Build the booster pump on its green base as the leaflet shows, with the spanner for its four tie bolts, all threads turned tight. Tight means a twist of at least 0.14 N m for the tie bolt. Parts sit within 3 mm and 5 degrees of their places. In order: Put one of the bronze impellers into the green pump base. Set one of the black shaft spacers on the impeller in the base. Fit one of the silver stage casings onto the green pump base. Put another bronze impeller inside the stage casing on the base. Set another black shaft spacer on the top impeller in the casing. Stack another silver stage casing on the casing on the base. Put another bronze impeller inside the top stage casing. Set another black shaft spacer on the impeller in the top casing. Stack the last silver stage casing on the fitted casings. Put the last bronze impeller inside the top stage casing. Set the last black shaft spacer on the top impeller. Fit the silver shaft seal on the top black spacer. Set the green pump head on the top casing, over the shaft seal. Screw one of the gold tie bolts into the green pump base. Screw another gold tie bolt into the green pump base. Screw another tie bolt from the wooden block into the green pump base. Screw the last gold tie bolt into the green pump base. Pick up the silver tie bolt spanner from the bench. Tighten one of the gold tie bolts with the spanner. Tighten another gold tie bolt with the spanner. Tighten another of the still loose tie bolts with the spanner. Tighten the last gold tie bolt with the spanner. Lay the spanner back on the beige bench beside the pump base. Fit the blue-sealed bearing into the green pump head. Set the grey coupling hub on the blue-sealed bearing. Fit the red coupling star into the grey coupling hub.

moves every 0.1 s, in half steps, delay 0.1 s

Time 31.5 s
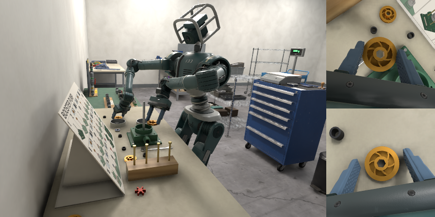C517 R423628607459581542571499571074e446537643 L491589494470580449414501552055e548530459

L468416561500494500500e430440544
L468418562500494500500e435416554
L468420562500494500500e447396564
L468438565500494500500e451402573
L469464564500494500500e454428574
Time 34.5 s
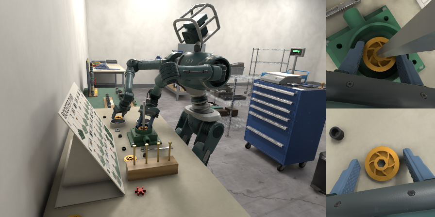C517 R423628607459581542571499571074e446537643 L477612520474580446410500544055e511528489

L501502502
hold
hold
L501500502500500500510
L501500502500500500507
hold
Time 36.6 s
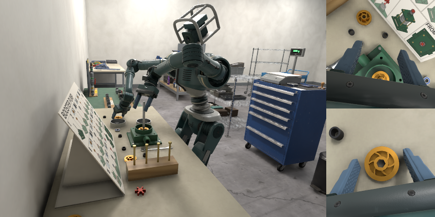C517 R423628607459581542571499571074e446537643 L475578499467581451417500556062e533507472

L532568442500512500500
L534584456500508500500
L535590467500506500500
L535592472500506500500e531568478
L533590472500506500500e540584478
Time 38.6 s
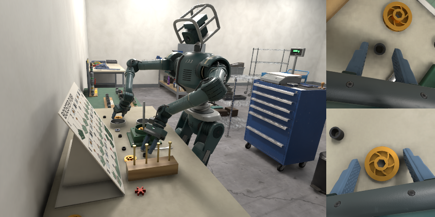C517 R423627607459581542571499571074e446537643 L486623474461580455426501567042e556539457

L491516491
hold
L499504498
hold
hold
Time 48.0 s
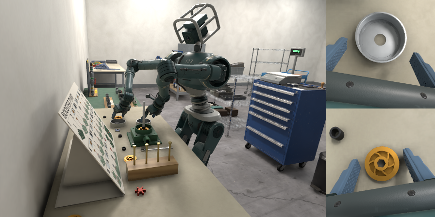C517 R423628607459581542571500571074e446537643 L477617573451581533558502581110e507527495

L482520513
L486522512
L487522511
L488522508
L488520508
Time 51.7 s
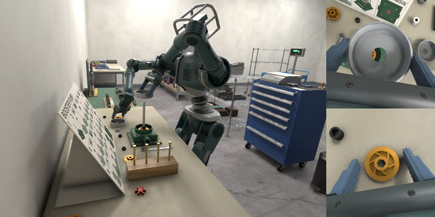C517 R423628607459581542571499571074e446537643 L476564525450580468447501585099e535485484

L503502487
hold
hold
L501498502500500500500
L501504502
L498516501499500503500
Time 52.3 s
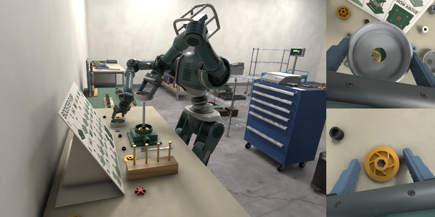C517 R423628607459581542571499571074e446537643 L477564521453580463439500579099e535485484

L500524500
L500522500
L500522500
L500526500
L500538500
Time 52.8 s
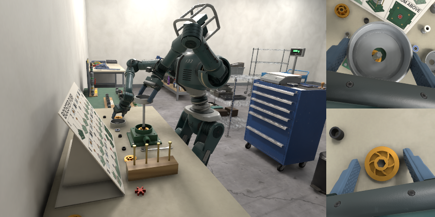C517 R423627607459581542571499571074e446537643 L477570521452580463439500579099e532488484

L501558502e467528510
L501574502e459542511
L500584500e456552511
L502588499e456558511
L501584502e461566506
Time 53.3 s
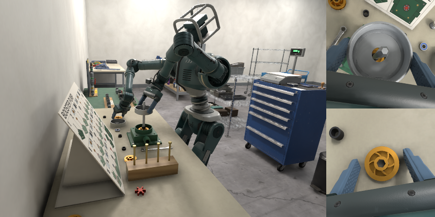C517 R423628607459581542571499571074e446537643 L477587521452579463439500579099e523498486

L501570502e474574493
L502552499e489570483
L499534498e496556484
L500524500e500544487
L501514502e498526496
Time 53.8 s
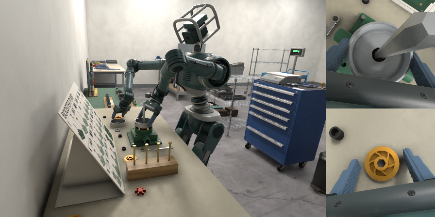C517 R423627607459581542571499571074e446537643 L477604521452580463439500579099e517515484

Le501512497
L500500500
hold
hold
R500500500500500500460 L500500500498500501511
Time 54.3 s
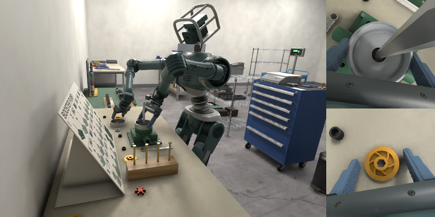C517 R423628607459581542571499571074e446537643 L477606521452580463439500579099e517519482

R500500500500500500460
R500500500500500500460
R500500500500500500460
R500500500500500500490
R500500500500500500490
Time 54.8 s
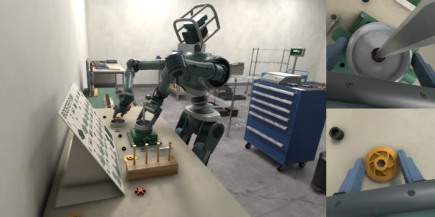C517 R423628607459581542571499571055e446537643 L477606521452579462439501579110e517519483

R500490500500500500490 L504494504
R500474500 L512480510
R508454489500510500500 L521462516
R521436474500524500500 L531444523e504462504
R533430455500538500500 L529434517502502499500e515450499
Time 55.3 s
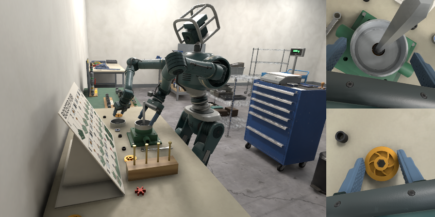C517 R424621606461581544574500567055e446535643 L480601523452579462439500579110e517517483

R546432439500552500500 L512428501502506499500e533442486
R552438430500560500500 L486432476500512500500
R554440429500560500500 L460442451499518498500
R556440428502560499500 L443450434499522498500
R555440426502562499500 L438456428500524500500
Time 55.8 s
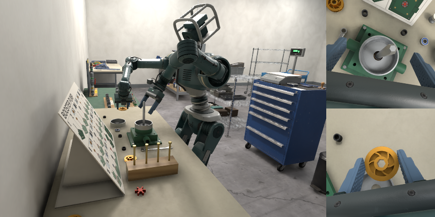C517 R437603589487581557597500523055e445532628 L477583518449580468448501585110e528504477

R555440426500562500500e521426416 L444468423500528500500e576492456
R555440426501562502500e526410418 L452484417500532500500
R553436422499562503500e526438436 L465512421500534500500e567542451
R555440422498562501500e521474452 L484552436500532500500e554576451
R552440421500562500500e519484462 L498582452498528501500e540582463
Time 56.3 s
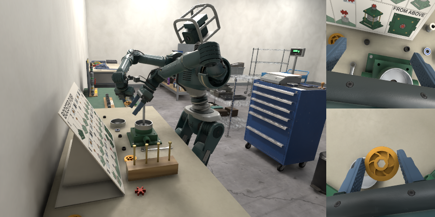C517 R451587568520581555594500465055e450519608 L465580497443580484473500596110e548505464

R555440422499562498500e516488465 L510594466498522501500e529572472
R554438420500562500500 L517596476500518500500e521572483
R552440421500562500500 L517590480500516500500e520564486
R551444419500562500500 L513574485500512500500e513544491
R551446414500564500500 L508550489500508500500
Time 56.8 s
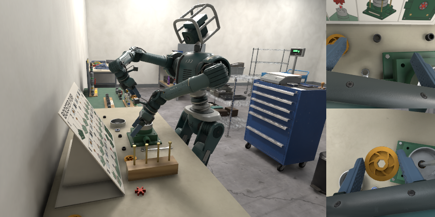C517 R466570546547581535559500420055e455514599 L468605489441581494492501600110e556525457

R550466417500562500500 L506530495
R547490419500560500500 L503510496498502501500
R540510431500552500500
R526518454500536500500
R514516475500520500500
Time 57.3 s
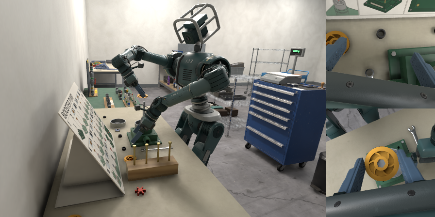C517 R478566526558581507511501401055e458512595 L469610488441580496495502600110e557529457

hold
hold
hold
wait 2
L500500500500500500460
L500500500500500500460
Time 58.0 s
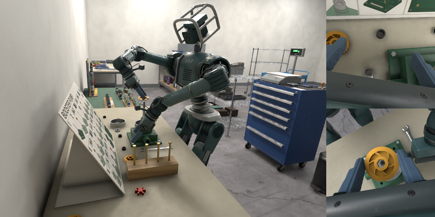C517 R479567524559581504506501400055e458513595 L469610488441580495495502600110e557529457

L500500500500500500460
L500500500500500500460
L500500500500500500460
L500500500500500500461
hold
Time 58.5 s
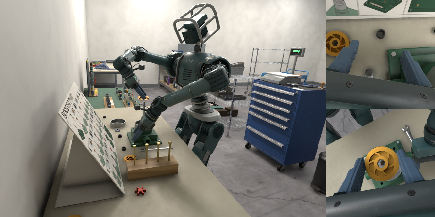C517 R479567524558581504506501400055e458513595 L469610488441580495495502600068e557529457

hold
hold
hold
R500506500 L494506501500502500500
R500516500498500501500 L484516499502506499500
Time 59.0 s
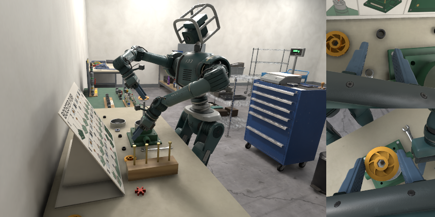C517 R479568524558581504506501400055e458513595 L469610488441580496495502600043e557529457

R500524500 L474528497502510499500
R500524500e498508501 L463538498500512500500e467522510
R500524500e496518500 L461542497500512500500e465530511
R500524500 L463538498500512500500
R496538500 L470532499500508500500
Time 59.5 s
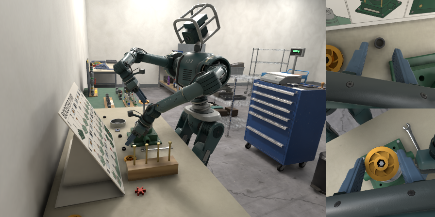C517 R479574524558581503506500400055e457516595 L461619487441581502505501600043e550533459

R497556499 L478528500500504500500
R496574500 L484524499500502500500
R496582500 L487520500
R496586500 L489514501
R497584499
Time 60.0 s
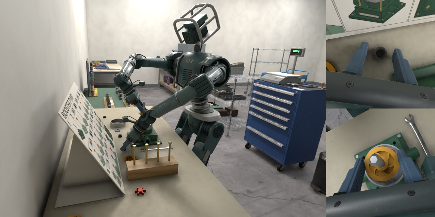C517 R479591524559581503506500400055e457525593 L455626487441581504508501600043e543537462

R496572500
R496552500 L500500500
R496534500
R496524500
R497516499
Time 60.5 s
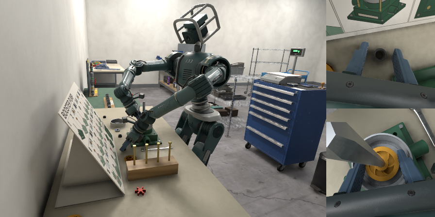C517 R479606524559581503506500400055e458535591 L455626487441581504508501600043e542537462

R496508500
hold
hold
R497500499500500500510 L500500500500500500460
R497500499500500500507 L500500500500500500460
L500500500500500500463
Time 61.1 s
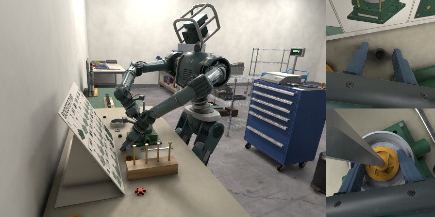C517 R479608524559581503506500400056e458537591 L455626487441581504508501600037e542537462

hold
L500500500
hold
R494492501
R484478499
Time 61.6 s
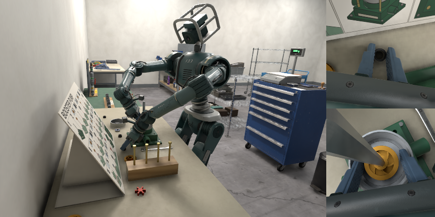C517 R479608524559581503506500400062e458536591 L455626487441581504508501600020e542537462

R469460500
R455444504500496500500
R442448522500480500500
R434464546500460500500
R431484568500444500500 L500490500
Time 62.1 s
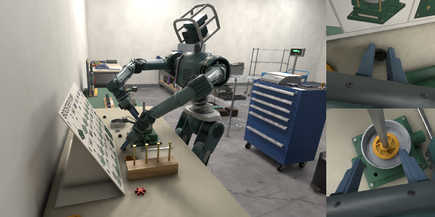C517 R467596527558581509516500401062e458532591 L455626487441581504508501600020e542537462

R429496577500436500500 L500472500
R428500580500432500500 L503448505500502500500
R428502580500432500500 L506424513500504500500e522462487
R428502580501430502500 L512408523500506500500
R425504579501430502500 L516400532500510500500
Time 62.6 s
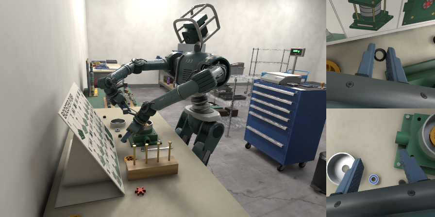C517 R448595548543581540569499428062e459532590 L456613489441581505510501600020e545532461

R426504577501432502500 L519398538500512500500
R423506578500432500500e478472537 L519398539500512500500
R424508576500432500500e477468540 L522400540500512500500
R425512573500432500500 L523402542502512499500
R424516571500432500500 L529406550502516499500e526454503
